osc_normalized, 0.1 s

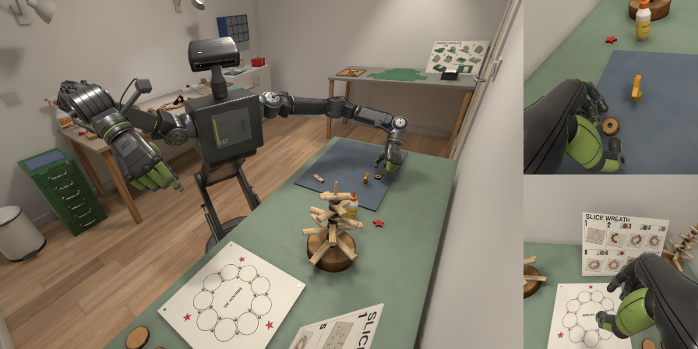R 521 -297 379, 1 43 -90, 100 0 1, 18, tips 15 23 124, 15 70 125, 6 43 75, -10 40 66, -21 39 60. L 425 518 35, -24 -39 -89, -85 52 0, 24, tips 16 -20 106, 17 -74 107, 6 -44 75, -10 -40 66, -21 -39 59. Base. Camera 1014 -321 671, -76 36 -55, 48 87 -9

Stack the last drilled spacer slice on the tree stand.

[0.000, 0.000, 0.000, 0.000, 0.000, 0.000, 0.63, 0.000, 0.000, 0.000, 0.000, 0.000, 0.000, 0.000, 0.000, 0.000, 0.000, 0.000, 0.000, 0.000, 0.000, 0.000, 0.013, -0.007, -0.023, 0.000, 0.000, 0.000, 0.49, 0.000, 0.000, 0.000, 0.000, 0.000, 0.000, 0.000, 0.000, 0.000, 0.000, 0.000, 0.000, 0.000, 0.000, 0.000, 0.000, 0.000, 0.000]
